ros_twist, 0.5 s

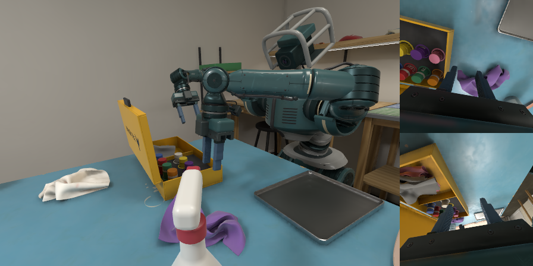R 481 -133 144, 0 55 -84, -100 -2 -1, 60. L 568 219 107, 11 1 -99, -6 100 0, 42. Base. Camera 792 668 338, -38 -88 -29, -91 41 -6

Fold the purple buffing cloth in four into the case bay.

right_twist: {linear: {x: -0.060, y: 0.013, z: 0.012}, angular: {x: 0.51, y: 0.01, z: -0.03}}
right_gripper: {position: 0.060}
left_twist: {linear: {x: 0.104, y: -0.014, z: -0.047}, angular: {x: 0.01, y: -0.02, z: 0.00}}
left_gripper: {position: 0.042}
cmd_vel: {linear: {x: 0.000, y: 0.000}, angular: {z: 0.000}}
